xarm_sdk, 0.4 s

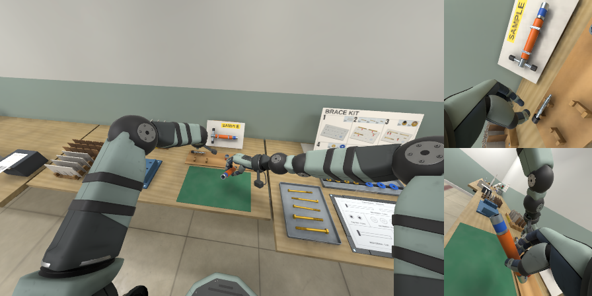R 509 33 123, -2 45 -90, 53 77 37, 16, tips 13 25 105, 18 52 105, 3 54 105, -10 51 102. L 683 222 76, 13 34 -93, -99 -2 -15, 3, tips 13 -27 103, 14 -49 103, 5 -37 61, -8 -33 54. Base. Camera 138 12 611, 71 11 -69, 15 -99 0
right.set_servo_cartesian([508.9, 32.5, 123.0, 157.6, -14.5, 151.5])
right.set_gripper_position(166)
right.move_thumb(12.9, 24.7, 104.6)
right.move_index(18.3, 52.5, 105.1)
right.move_middle(3.5, 53.5, 105.1)
right.move_ring(-10.3, 51.3, 101.7)
left.set_servo_cartesian([683.4, 222.1, 76.4, -171.1, 19.8, -86.1])
left.set_gripper_position(35)
left.move_thumb(13.2, -26.7, 103.0)
left.move_index(13.9, -48.6, 103.2)
left.move_middle(5.3, -36.6, 61.2)
left.move_ring(-8.3, -33.4, 54.5)
base.move(0.0, 0.0, 0.0)

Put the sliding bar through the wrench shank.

right.set_servo_cartesian([508.3, 37.1, 125.8, 164.5, -2.4, 161.4])
right.set_gripper_position(9)
right.move_thumb(15.5, 45.2, 97.1)
right.move_index(17.3, 40.0, 100.6)
right.move_middle(3.7, 47.0, 102.5)
right.move_ring(-11.0, 50.3, 101.1)
left.set_servo_cartesian([683.4, 222.4, 77.0, -171.1, 19.8, -86.1])
left.set_gripper_position(117)
left.move_thumb(12.3, -22.4, 104.9)
left.move_index(12.2, -56.5, 105.5)
left.move_middle(4.8, -36.6, 62.5)
left.move_ring(-8.3, -34.3, 55.6)
base.move(0.2, 0.1, 0.0)
